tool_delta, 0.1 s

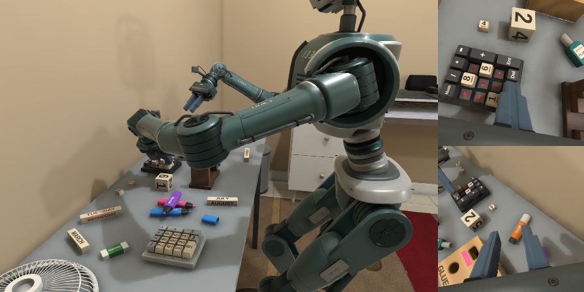R -118 276 1177, -55 64 -53, -69 0 72, 29. L -164 378 893, 20 76 61, 96 -1 -30, 0. Base. Camera 426, 0 35 94, 100 0 0

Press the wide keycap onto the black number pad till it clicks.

R500501501500500500500 L506500490500498499500 B500500500
